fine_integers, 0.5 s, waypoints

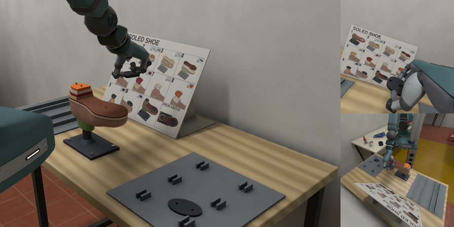R 96 569 984, -32 24 -92, 56 83 2, 23, tips 17 20 107, 17 72 108, 6 44 68. Base. Camera 641 -370 1306, -38 85 -37, 91 41 0
9559,56915,98421,-7984,-26324,-1910,2299,1681,2033,10685,1651,7234,10803,619,4430,6785,0,0,0

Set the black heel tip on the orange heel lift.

-1322,51559,97720,-5222,-26862,-1534,1909,1679,2222,10635,1751,6834,10603,621,4429,6796,-1,0,3
